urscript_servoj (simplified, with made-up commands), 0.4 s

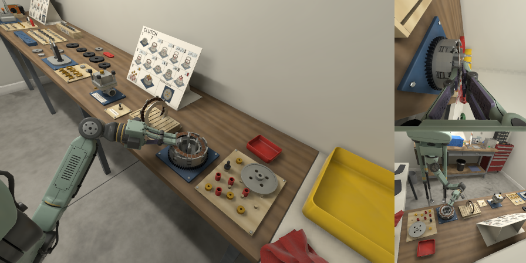R joints -116 26 73 127 87 75 -48, 643 151 78, 79 -58 -21, 17 -12 98, 6. Torso joints 621. Base. Camera 378 -246 547, 52 54 -66, 76 -64 8
servoj([-2.0213, 0.4509, 1.2697, 2.2178, 1.5265, 1.3089, -0.8337])
rq_move(242)
set_torso([0.621])
set_base([0.000, 0.000, 0.0000])

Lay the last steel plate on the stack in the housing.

servoj([-2.0601, 0.4543, 1.2555, 2.2220, 1.4879, 1.3443, -0.8244])
rq_move(238)
set_base([0.000, 0.000, 0.0001])
